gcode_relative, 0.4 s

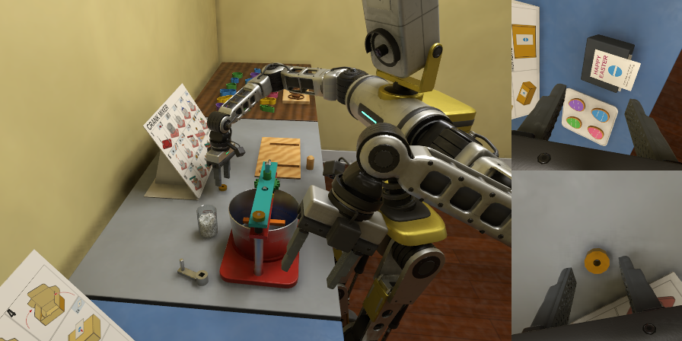R 449 -295 47, 0 0 -100, 63 78 0, 47. L 404 390 302, 38 -1 -93, -87 33 -36, 64. Base. Camera 567 745 705, -19 -84 -52, -98 22 0

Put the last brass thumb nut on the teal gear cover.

T1 G91 G1 X-0.2 Y0.4 Z-28.3 A-0.1 B-0.5 C0.1 S46.8
